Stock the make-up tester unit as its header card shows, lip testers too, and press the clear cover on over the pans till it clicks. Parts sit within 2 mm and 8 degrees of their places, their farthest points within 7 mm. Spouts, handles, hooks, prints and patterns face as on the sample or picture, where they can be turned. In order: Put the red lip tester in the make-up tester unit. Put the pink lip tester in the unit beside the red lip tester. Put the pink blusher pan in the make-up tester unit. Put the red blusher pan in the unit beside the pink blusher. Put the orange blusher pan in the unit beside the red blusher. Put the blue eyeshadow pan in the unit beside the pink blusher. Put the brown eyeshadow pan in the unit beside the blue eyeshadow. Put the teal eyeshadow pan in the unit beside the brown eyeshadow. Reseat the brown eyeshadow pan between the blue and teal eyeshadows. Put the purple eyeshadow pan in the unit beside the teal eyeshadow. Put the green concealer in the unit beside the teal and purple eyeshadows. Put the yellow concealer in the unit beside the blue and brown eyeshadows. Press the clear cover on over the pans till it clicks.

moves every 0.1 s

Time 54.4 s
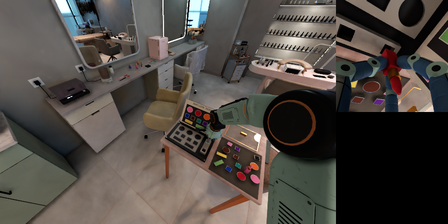C544 R567656350512598518555479581017t500484645i514508646m484508646e557534277

R498505501
R498505501
R500505500m516495492
R500506500
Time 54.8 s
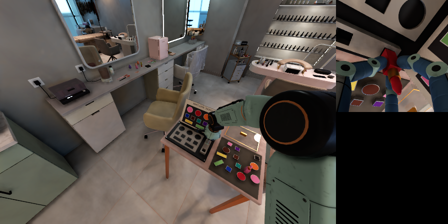C544 R566658351513597519555477581017t500484645i515508646m484508646e556535278

R500506500
R500505500
R500505500
R500505500
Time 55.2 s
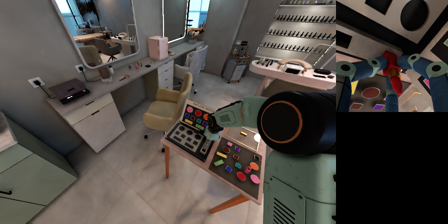C544 R566660351513597519555477580017t500484645i515508646m484509646e557537279

R500504500
Rt500508496i483494491m517495492
hold
hold
R500501500
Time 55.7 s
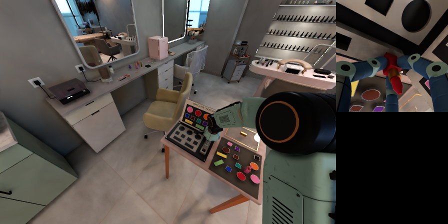C544 R566661351513597519555477580017t500484645i515508646m484509646e557537280

R500502500t500506497i487496494m513496494
Rt500502499i495498498m504499498
Rt500499500i501500500m499501500
Rt500497500i503501500m497502500
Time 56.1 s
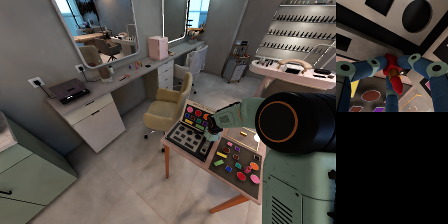C544 R566662351513597519555477581019t500483645i516509646m483509646e557537280

Rt500495500i504502500m496502500
Rt500493501i506504500m495503500
Rt500494501
hold
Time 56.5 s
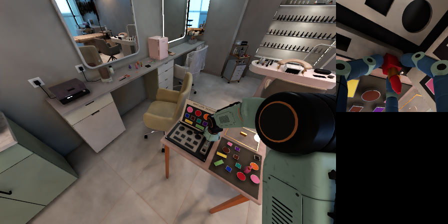C544 R566662351513597519555477581030t500478646i520511646m479512646e557537280

R501499500
R508493499
R517488497500499499500
R529492495500496499500t500504499i495497499m505498499
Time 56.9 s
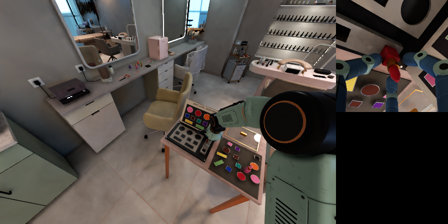C544 R570659350513597519554477581035t500475646i523513646m478513646e558536278

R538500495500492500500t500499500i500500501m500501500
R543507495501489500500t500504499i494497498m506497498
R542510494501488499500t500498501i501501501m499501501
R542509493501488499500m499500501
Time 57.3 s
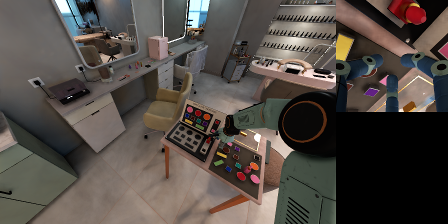C544 R587661348510597522541476588028t500477646i519511646m481511645e567537277

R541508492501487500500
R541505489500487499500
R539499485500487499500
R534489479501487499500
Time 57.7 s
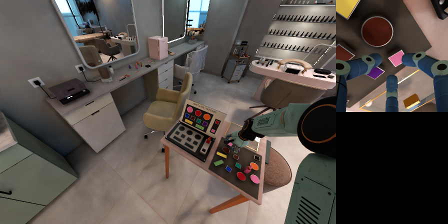C544 R605663343506597524524475594032t500475647i521512647m479512646e577538275

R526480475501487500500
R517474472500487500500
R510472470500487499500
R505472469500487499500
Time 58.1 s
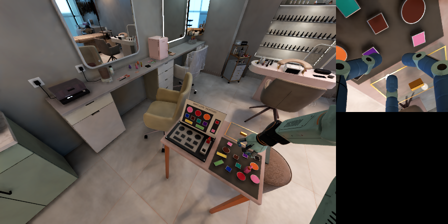C544 R613652331502596526505474596033t500475647i521512647m479512647e579530264

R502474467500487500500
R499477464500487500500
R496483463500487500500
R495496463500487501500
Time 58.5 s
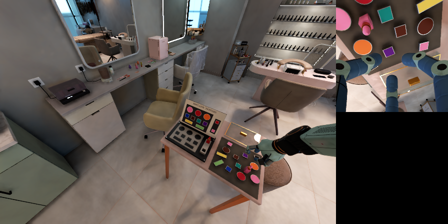C544 R613643316497596527486473595033t500475647i521512647m479512647e575522252

R495509467500489501500
R497519480500494500500
R499522491
R499515497
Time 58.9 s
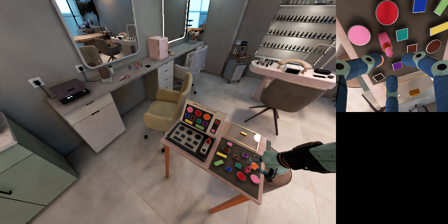C544 R611649306493596527477472593033t500475647i521512647m479512647e577522250

hold
R500500500
hold
hold
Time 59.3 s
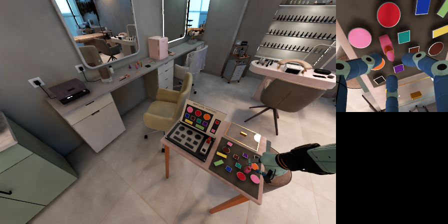C544 R611650306493596527477472593033t500475647i521512647m479512647e577522251

hold
R499507501
R498514502499499501500
R498520501
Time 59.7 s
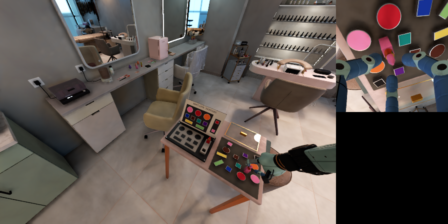C544 R611653307493596526476473593033t500475647i521512647m479512647e579524253

R500521500
R500521500
R500518500t500505500i495497500m504498500
R500513500
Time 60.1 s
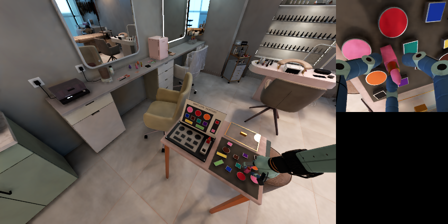C544 R610662307492596526476473593032t500476647i521512647m479512647e583528258

R500508500t500505500m504498500
Rt500505500i496498500m504497500
Rt500504498i495497497m505497498
Rt500507496i490494494m509495495
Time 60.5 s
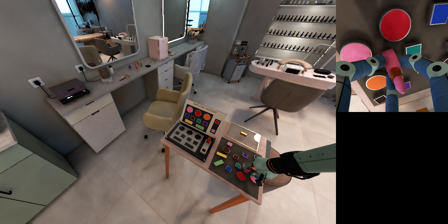C544 R610664307492596526476473593022t500481647i516510647m484509647e584529259

Rt500507496i490493494m509495495
Rt500508496i490493495m509495495
hold
R499498500
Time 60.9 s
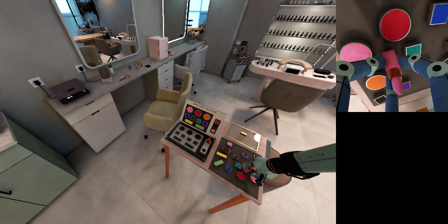C544 R610664307492596526476473593019t500481646i515509646m485508645e584529259

R496489502501500499500m508496496
R491479505501501499500
R479473511501501499500
R467472518502501498500
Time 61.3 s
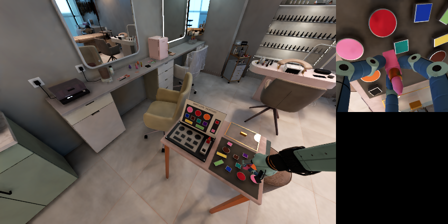C544 R606656309494596527477472593019t500481646i515509646m485508645e578524255

R459475522501502498500
R456481524
R453487526499501500500i491493495
R454493526499502500500t500509496i489492494m510495495
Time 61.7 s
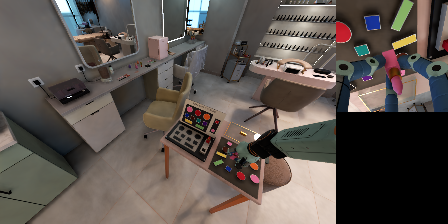C544 R587648319497596528478473594019t500481646i515509646m485508645e566520253

R452499526498502501500t500511495i488491493m511494494
R452506526497502501500t500512494i486491492m513493493
R455511525496501501500
R458515523495501501500t500510496i489492494m510494496
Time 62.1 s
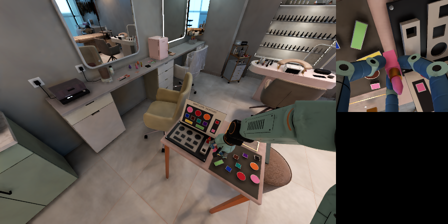C544 R566650330498597523480477595018t500482645i515509646m485508645e560523260

R469517517t500511495i487491493m511493494
R480516511499501501500t500510496i489492494m510494495
R491510505t500509496i490493495m508495496
R498503501500500500500t500508497i491493496m507496497
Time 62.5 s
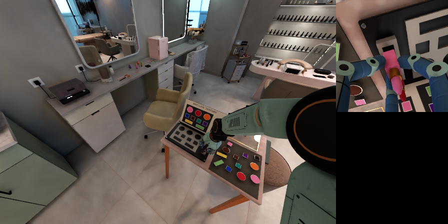C544 R557656335498598520481480596019t500481646i515509646m485508645e556527268

hold
Ri491493495
hold
hold
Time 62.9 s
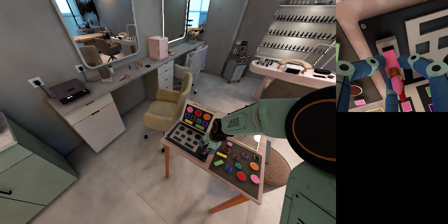C544 R557656335498598520481480596019t500481646i515508646m485508645e556528268

R501500499
hold
hold
hold
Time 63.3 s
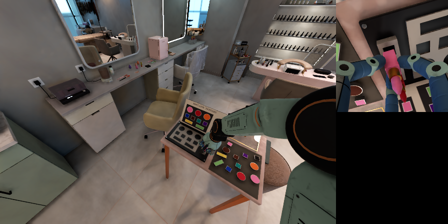C544 R557656335498598520481480596019t500481646i515508646m485508646e556527268

R500501500499501501500
R499503501498501501500
R499504501498501501500
R499505501
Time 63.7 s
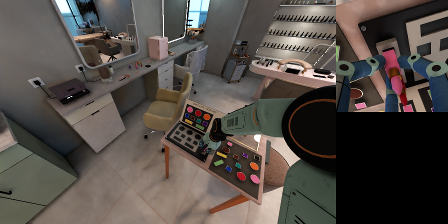C544 R556657335497598517483482597019t500481646i515508646m485508646e557528269

R500505500
R500505500
R500505500
R500505500
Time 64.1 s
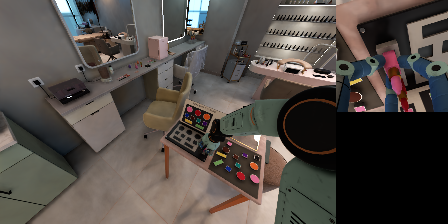C544 R556660335497598517483482597019t500481646i515508646m485508646e557530271

R500505500
R500505500
hold
R500501500
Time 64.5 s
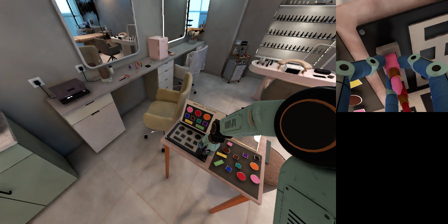C544 R556661335497598517483482597019t500481646i515508646m485508646e557531272

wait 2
R500501500
R500502500t500507497i494494497m505496498
R500502500t500502499i498498499m502499499
Rt500499500i501501500m499501500
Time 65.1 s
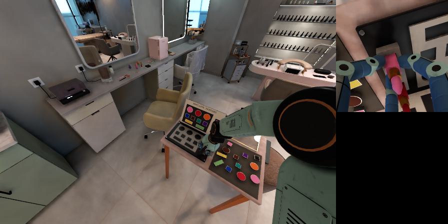C544 R556662335497598517483482597020t500480646i516509646m484508646e557531273

Rt500497500i503502500m497502500
Rt500495500i504502500m496502500
hold
Ri503502500m497502500
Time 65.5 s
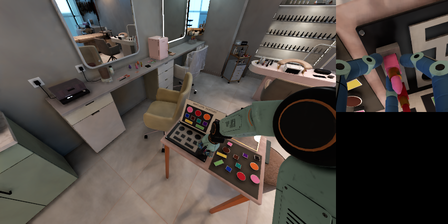C544 R556662335497598517483482597029t500476646i519511646m481510646e557531273

Ri503502500m497502500
R501499499
R503491494
R505485486500499500500t500494500i506504500m494504501
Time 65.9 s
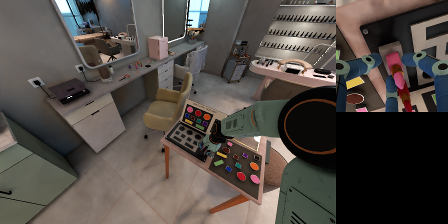C544 R557659334497598517482482597033t500475646i522512646m478512646e557530271

R511492472500495499500t500490500i508505500m492505501
R519504460501491498500
R527509458503489497500t500495500
R534509460503488495500
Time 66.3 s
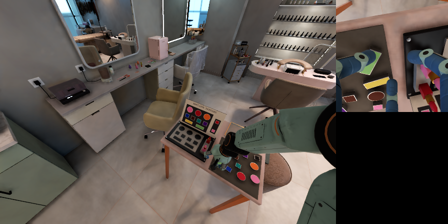C544 R567661317497598520469480593051t500466646i529517646m471517647e560524263

R542505468502487494500
R547501476500488494500
R550498480499488493500
R551498482497488493500
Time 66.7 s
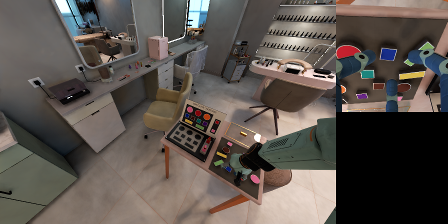C544 R587661307502598521451483585051t500466646i529517646m471517647e567523258

R551498483493488495500
R551498484489488498500
R549499486487489500500
R545501487487490502500
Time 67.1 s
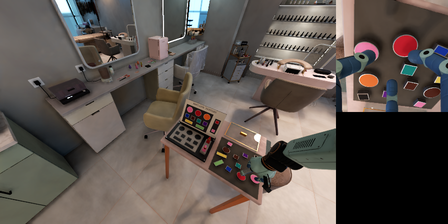C544 R609660300501600506436496577052t500466646i529517646m471517647e576525257

R535505490491493501500
R523509493496497500500
R511507496
R504502499
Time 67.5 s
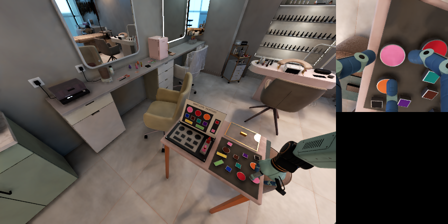C544 R617663297499600500433499574052t500466646i529517646m471517647e583529260

hold
hold
R499507500499500500500
R498513499
R499515500
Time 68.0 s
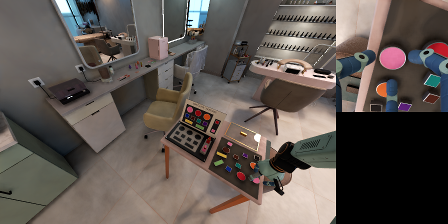C544 R617665297500600499433500574052t500466646i529517646m471517647e585531262

R500513500t500505500i496498500m505497500
R500509500
R500506500i496498500
R500503500t500504500i496498500m503498500
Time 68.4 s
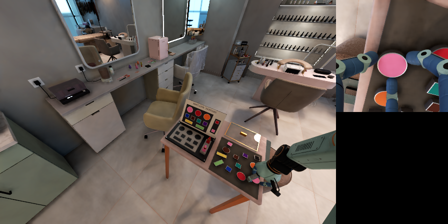C544 R617670297500600499433500574043t500470646i526515646m475514647e586533264

Rt500502500m503498499
Rt500506498i493495498m508495497
Rt500510496i488493495m514492494
Rt500510496i487492494
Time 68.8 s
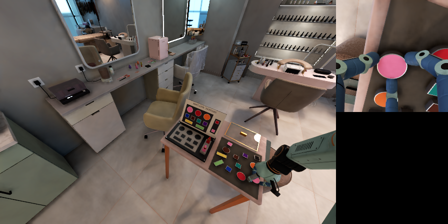C544 R617670297500600499433500574038t500472646i524514646m477513646e586533264

hold
R499498500
R496490503501500499500i488493495
R492480507503500498500
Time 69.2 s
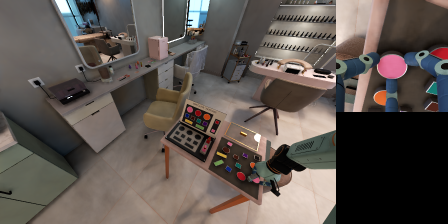C544 R616668297500600500433500574038t500472646i524514646m477513646e585532263

R483474515506500496500
R473472523509500495500
R467475529511500495500
R464479532512500496500
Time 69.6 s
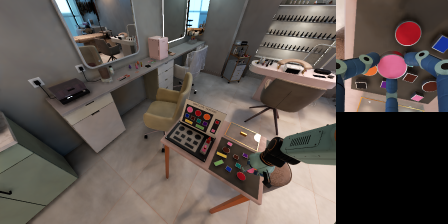C544 R606657307508599513433496574038t500472646i524514646m477513646e574524257

R464483533511500498500
R464485534510499499500
R462487535509499501500
R462489535506499502500
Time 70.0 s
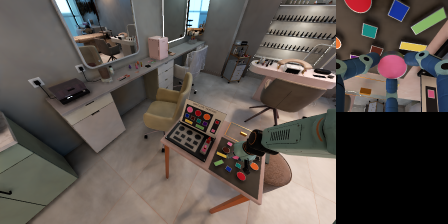C544 R590650322510596527432486572038t500472646i524514646m477513646e565521256

R462490535503499503500
R463491535502499504500
R462492536502500504500
R462493536501500503500
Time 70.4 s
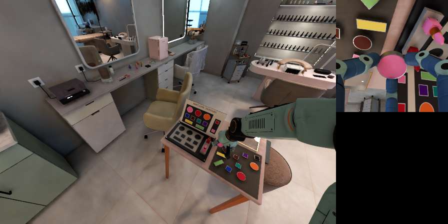C544 R575646336506595530432481571038t500472646i524514646m477513646e560523260

R462496535500499503500
R462498535500499504500
R463500536498499504500
R463503536495499503500
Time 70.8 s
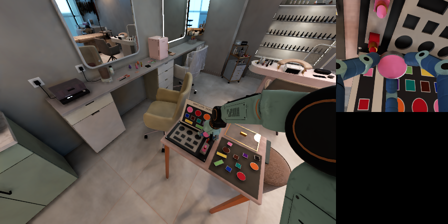C544 R556645353501596529433479571038t500472646i524514646m477513646e555528269

R462508537492500502500
R464513536491500502500
R465519534489500502500
R466523533488500501500
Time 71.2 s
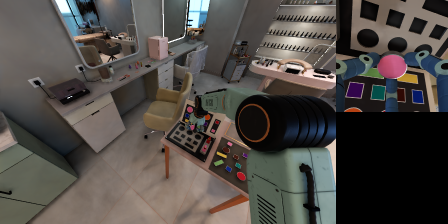C544 R540650368498599514433489574038t500472646i524514646m477513646e548543286

R468526532488500500500
R471527529489500500500i488492495m513494495
R478525522493500500500
R487519514
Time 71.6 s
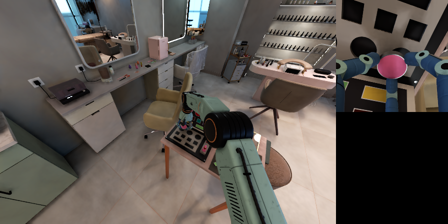C544 R528662379499600497433501574038t500472646i524514646m477513646e541569300

R494509506
hold
hold
R501500501
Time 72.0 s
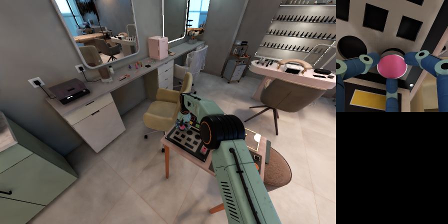C544 R526664381499600498433501574038t500472646i524514646m477513646e540573302

hold
hold
R499501500
R498503500501500499500
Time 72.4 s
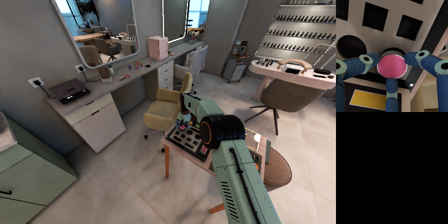C544 R526665381499600498433501574038t500472646i524514646m477513646e540573302

R498504500
R499504500
R500504500
R501503500
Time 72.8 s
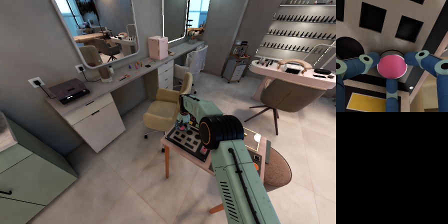C544 R526666381499600499433501574038t500472646i524514646m477513646e539573302

R501502500
R500501500
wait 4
R500501500
hold
hold
R500499500
R500497500
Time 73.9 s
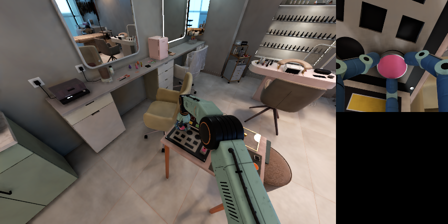C544 R526667381499600499433501574038t500472646i524514646m477513646e540573302

hold
hold
hold
hold
R500502500
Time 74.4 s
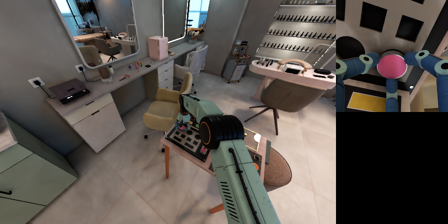C544 R526666381499600499433501574038t500472646i524514646m477513646e540573302

R500504500
hold
hold
R500499500
R500497500
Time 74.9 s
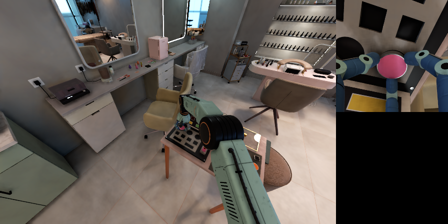C544 R526667381499600499433501574038t500472646i524513646m478513646e540573302

hold
Ri487494495m512494496
hold
hold
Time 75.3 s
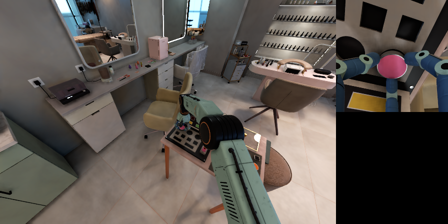C544 R526666381499600499433501574038t500472646i524514646m477513646e540573302

R500501500499500500500
R500503500
R500503500
R500502500
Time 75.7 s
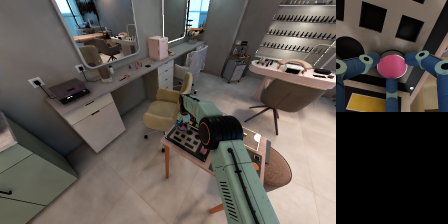C544 R526667382499600498433501574038t500473646i524514646m477513646e540574303

hold
R500502500499500501500
hold
hold
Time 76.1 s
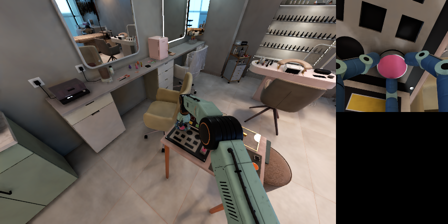C544 R526667382499600498433501574038t500472646i524514646m477512646e540574303

R500500500
R500498500
hold
Ri488492495m513494495
